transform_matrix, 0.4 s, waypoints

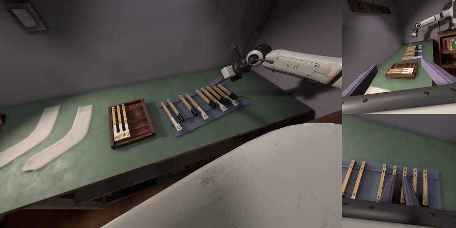R 525 -519 102, 56 0 -83, -1 -100 -1, 21. L 420 336 261, 30 -95 -12, -95 -28 -13, 128. Base. Head -27 50. Camera 139 -35 498, 57 -29 -77, -45 -89 0
right matrix: 0.826 -0.014 0.564 0.525 -0.015 -1.000 -0.002 -0.519 0.564 -0.007 -0.826 0.102; gripper: 0.021
left matrix: -0.092 -0.950 0.298 0.420 -0.155 -0.282 -0.947 0.336 0.984 -0.133 -0.121 0.261; gripper: 0.128
base: 0.000 0.000 0.000
head: -0.471 0.873

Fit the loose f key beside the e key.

right matrix: 0.820 -0.002 0.572 0.517 -0.004 -1.000 0.002 -0.583 0.572 -0.004 -0.820 0.089
left matrix: -0.093 -0.949 0.301 0.421 -0.155 -0.285 -0.946 0.336 0.983 -0.135 -0.121 0.261
head: -0.470 0.873
